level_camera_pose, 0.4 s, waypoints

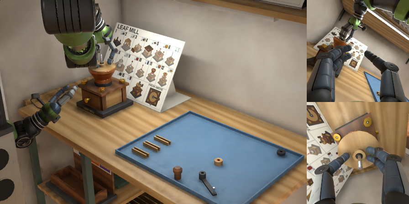R -221 683 1782, -3 100 1, -88 -3 -47, 40, tips 0 -29 145, 12 28 146, -12 28 146. L -317 702 1563, 56 -36 74, 60 -45 -67, 30, tips 0 24 145, 12 -23 146, -12 -23 146. Base. Camera 880, -1 44 90, 100 3 0
R445671696497600501412497453040t500500500i500500500m500500500 L421676641556464574560455433030t500500500i500500500m500500500 B500500500

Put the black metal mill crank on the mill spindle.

R450666688497600500412498453032t500504500i500495500m500496500 L421676641556463574560455433030
